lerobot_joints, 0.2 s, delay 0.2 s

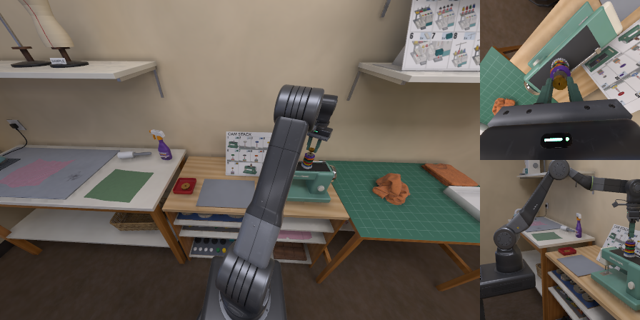R joints 24 47 49 0 84 -168, 613 -314 324, 0 0 -100, 59 81 0, 28. Torso joints 482. Base. Camera -81 4 777, 79 5 -62, 7 -100 0
{"j1.pos": 23.6, "j2.pos": 46.5, "j3.pos": 49.3, "j4.pos": -0.3, "j5.pos": 84.2, "j6.pos": -167.7, "grip.pos": 25, "t1.pos": 482.0, "forward.pos": 0.0, "left.pos": 0.0, "turn_left.pos": 0.0}

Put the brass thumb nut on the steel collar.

{"j1.pos": 23.6, "j2.pos": 46.8, "j3.pos": 49.9, "j4.pos": -0.2, "j5.pos": 83.4, "j6.pos": -167.6, "grip.pos": 0, "t1.pos": 482.1, "forward.pos": 0.0, "left.pos": 0.0, "turn_left.pos": 0.0}
